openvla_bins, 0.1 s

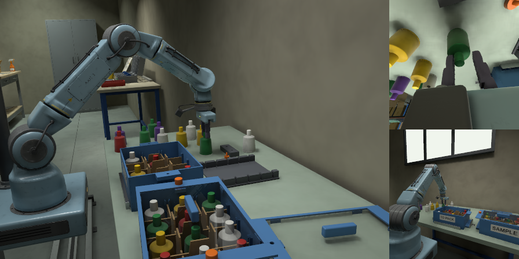R 38 12 1239, 5 97 24, 30 22 -93, 30. Base. Camera 401, -4 -97 -25

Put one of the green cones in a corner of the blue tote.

128 128 128 128 128 128 107 128 128 128
